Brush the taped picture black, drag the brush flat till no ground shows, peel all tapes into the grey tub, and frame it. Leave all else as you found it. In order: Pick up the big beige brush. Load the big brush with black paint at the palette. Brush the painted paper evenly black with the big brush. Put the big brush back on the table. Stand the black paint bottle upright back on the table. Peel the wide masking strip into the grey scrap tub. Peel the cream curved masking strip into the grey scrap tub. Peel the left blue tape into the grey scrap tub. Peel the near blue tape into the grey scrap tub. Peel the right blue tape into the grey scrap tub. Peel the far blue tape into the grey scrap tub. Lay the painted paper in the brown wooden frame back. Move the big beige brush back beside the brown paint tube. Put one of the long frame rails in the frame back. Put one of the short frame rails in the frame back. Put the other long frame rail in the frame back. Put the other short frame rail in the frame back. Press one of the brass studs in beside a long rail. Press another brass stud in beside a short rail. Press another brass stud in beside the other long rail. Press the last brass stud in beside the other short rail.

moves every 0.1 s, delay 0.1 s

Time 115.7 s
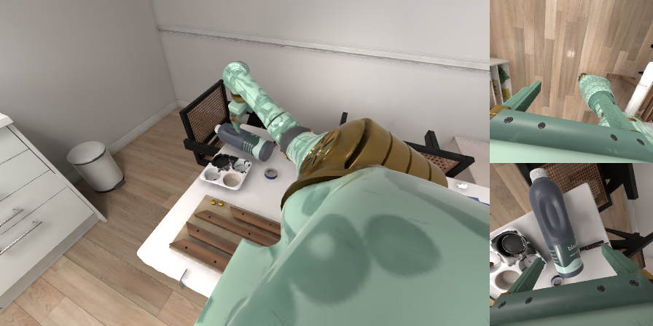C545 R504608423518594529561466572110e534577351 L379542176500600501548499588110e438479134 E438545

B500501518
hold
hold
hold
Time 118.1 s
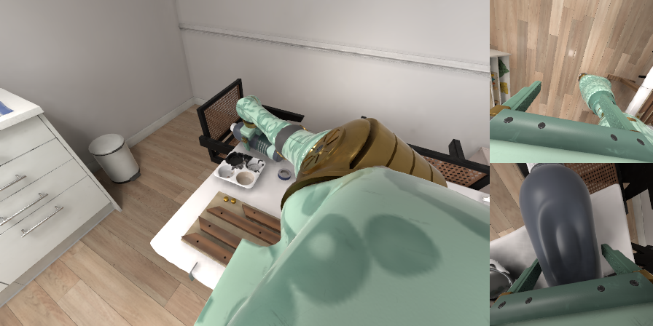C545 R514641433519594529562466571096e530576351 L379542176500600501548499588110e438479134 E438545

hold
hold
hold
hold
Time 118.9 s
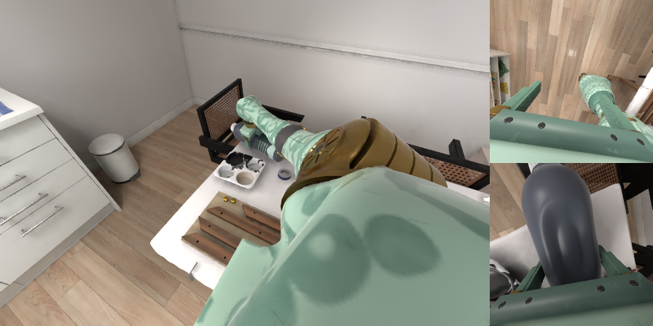C546 R514641433519594529562466571089e530577351 L379542176500600501548499588110e438479134 E438545

R499473496
R499472496
R499482498
hold
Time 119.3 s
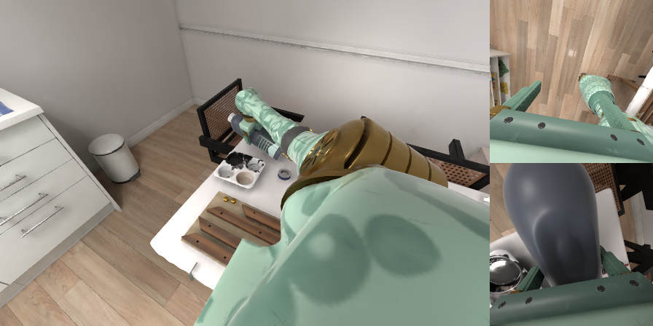C546 R513632431518594529562466571089e534577350 L379542176500600501548499588110e438479134 E438545

R500497500
hold
R501496499500499501500
R504486498502499504500
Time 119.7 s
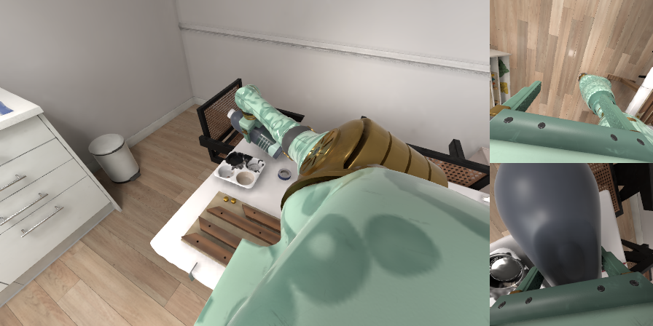C546 R513630431519594529562466571089e535577350 L379542176500600501548499588110e438479134 E438545

R507474498504498507500
R510469497505497509500
R512468497505497510500
R514472496505497510500
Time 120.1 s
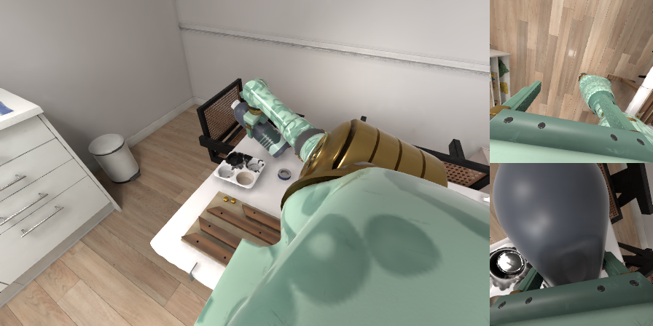C546 R515622430507594534564469571089e545578348 L379542176500600501548499588110e438479134 E438545

R516475495505497510500
R517478493505497510500
R519480493505497510500
R520483493505497510500
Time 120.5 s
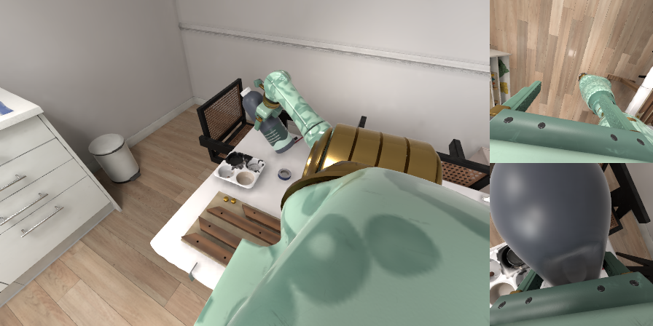C546 R521612428489590542565475571088e557580341 L379542176500600501548499588110e438479134 E438545

R521486492505498510500
R521488492505498511500
R521489492505497511500
R522491491505497510500
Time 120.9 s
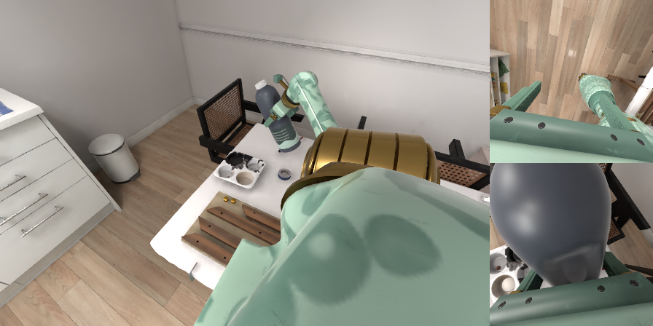C546 R530606425471582548566481572088e563586333 L379542176500600501548499588110e438479134 E438545

R523491491505498510500
R524493491505498511500
R524495490505498511500
R525497490504498510500
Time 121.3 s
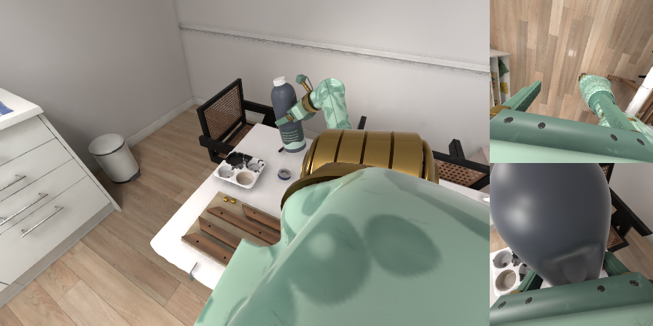C546 R540603421454571553566487574088e566591325 L379542176500600501548499588110e438479134 E438545

R525497490505497510500
R525498490505497511500
R526500490505498511500
R526501490505498510500
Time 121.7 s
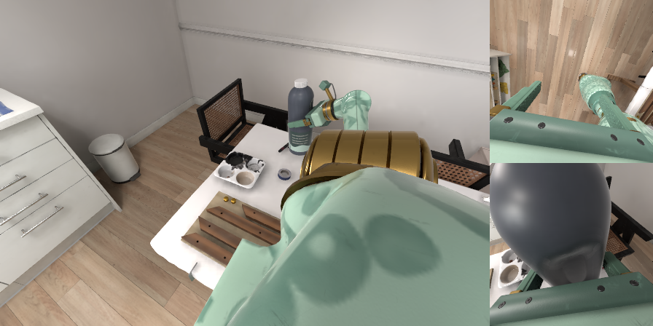C546 R551603417440558556564493576088e568593319 L379542176500600501548499588110e438479134 E438545

R524503491504498509500
R523505491504498509500
R522505491504498509500
R523505490504498509500
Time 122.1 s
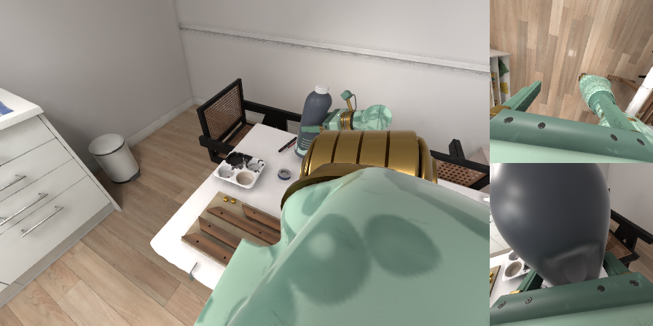C546 R561605413430544557562497578088e569593317 L379542176500600501548499588110e438479134 E438545

R522505491504499509500
R513502495503499505500
hold
R500498499500500500500
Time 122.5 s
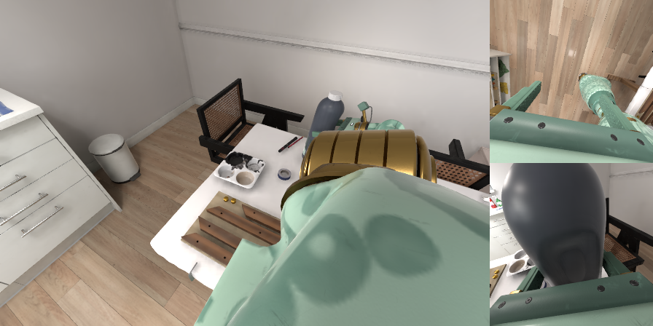C546 R570607410424532557560500580087e571591318 L379542176500600501548499588110e437479134 E438545

R500498499
R500498500
R498498502502500503500
R497499504503500506500
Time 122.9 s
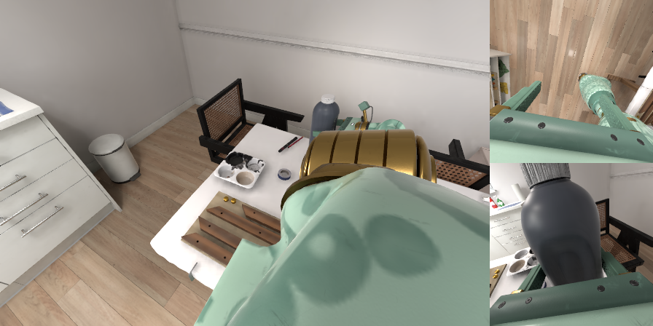C546 R570607410424532557560500580085e572591318 L379542176500600501548499588110e438479134 E438545

R497501504503500505500
R497505503502500504500
R498509502501500503500
R499511501
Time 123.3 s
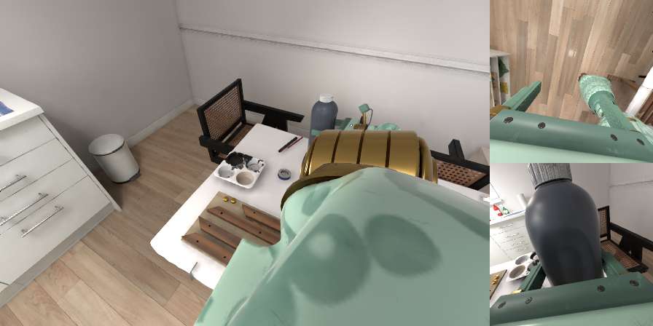C545 R569607412422523559560501580085e570591321 L379542176500600501548499588110e438479135 E438545

R499508501
R499505500
hold
R500502500
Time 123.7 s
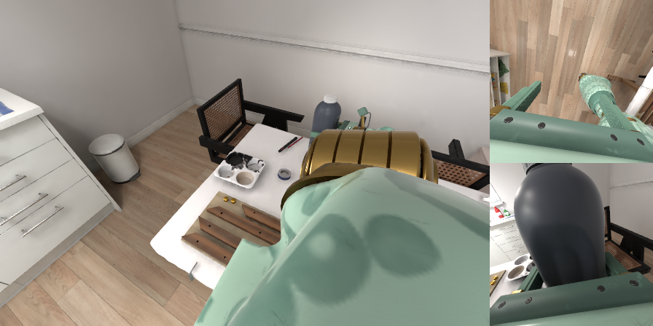C545 R569609412422521559560502580085e570591321 L379542176500600501548499588110e438479135 E438545

R500502500499500500490
R499501500500500500500
R499500500500500501500
R500496500500500501500
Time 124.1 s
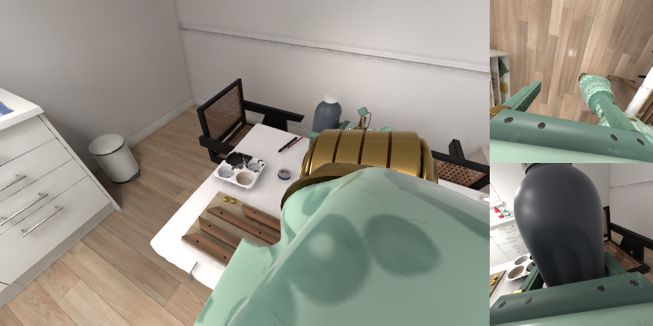C545 R569609412422521559560502580082e569591321 L379542176500600501548499588110e438479134 E438545

R499491500500500501500
R497489501502500503500
R496491503503500505504
R495494505504500505500
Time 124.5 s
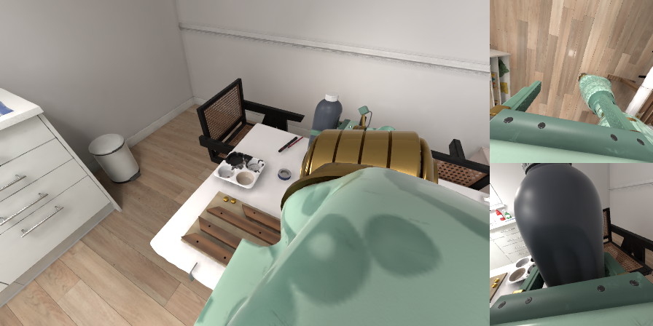C546 R568607412421518559560503580082e569591321 L379542176500600501548499588110e438479134 E438545

R495497505503500505500
R497501503502500504500
R498504502501500502500
R499505501
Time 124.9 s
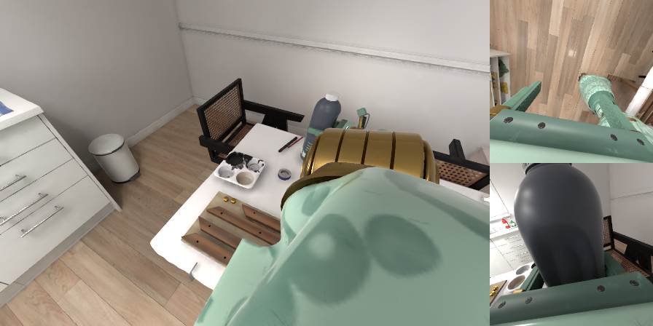C546 R566607414420509560560504580082e567590323 L379542176500600501548499588110e438479134 E438545

R500506499
hold
R500502499
hold
